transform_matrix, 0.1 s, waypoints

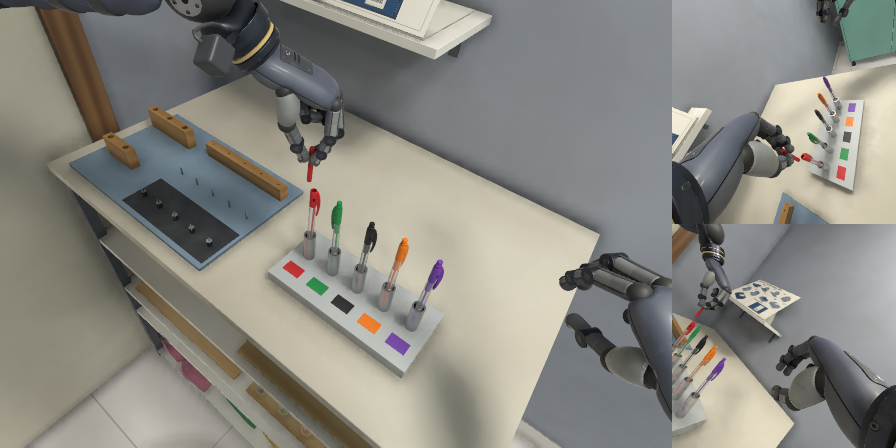R 536 -259 241, 55 49 -68, 50 46 73, 22, tips 15 28 125, 23 66 125, 7 66 126, -10 40 66, -21 39 60. L 545 88 233, 3 -1 -100, -70 71 -2, 0, tips 15 -41 124, 23 -54 125, 6 -55 125, -10 -40 65, -22 -39 58. Base. Camera 214 -182 553, 58 38 -72, 61 -79 8
right matrix: -0.670 0.503 0.546 0.536 0.743 0.458 0.489 -0.259 -0.004 0.733 -0.680 0.241; gripper: 0.022; thumb: 0.015 0.028 0.125; index: 0.023 0.066 0.125; middle: 0.007 0.066 0.126; ring: -0.010 0.040 0.066; little: -0.021 0.039 0.060
left matrix: -0.713 -0.701 0.028 0.545 -0.701 0.713 -0.007 0.088 -0.015 -0.025 -1.000 0.233; gripper: 0.000; thumb: 0.015 -0.041 0.124; index: 0.023 -0.054 0.125; middle: 0.006 -0.055 0.125; ring: -0.010 -0.040 0.065; little: -0.022 -0.039 0.058
base: 0.000 0.000 0.000

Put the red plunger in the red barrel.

right matrix: -0.670 0.504 0.546 0.536 0.743 0.458 0.488 -0.258 -0.004 0.732 -0.681 0.241; thumb: 0.015 0.029 0.125
left matrix: -0.713 -0.701 0.029 0.545 -0.701 0.713 -0.010 0.081 -0.013 -0.028 -1.000 0.231; thumb: 0.015 -0.043 0.124; index: 0.023 -0.053 0.124; middle: 0.006 -0.054 0.125; ring: -0.009 -0.041 0.065; little: -0.021 -0.039 0.059
